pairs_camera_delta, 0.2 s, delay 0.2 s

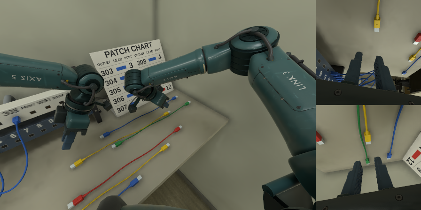R 25 -6 573, 46 31 83, -71 -44 55, 23. L -272 109 392, -47 83 30, 52 53 -67, 23. Base. Head -17 39. Camera 445, 0 -78 -63

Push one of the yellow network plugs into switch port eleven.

R: position x=+5 y=+15 z=+34 rotation rx=+0.6 ry=+4.0 rz=+3.3 | L: position x=+6 y=+42 z=+32 rotation rx=+0.8 ry=-9.3 rz=-8.2 | base forward=+0 left=+0 turn_left=+0.0
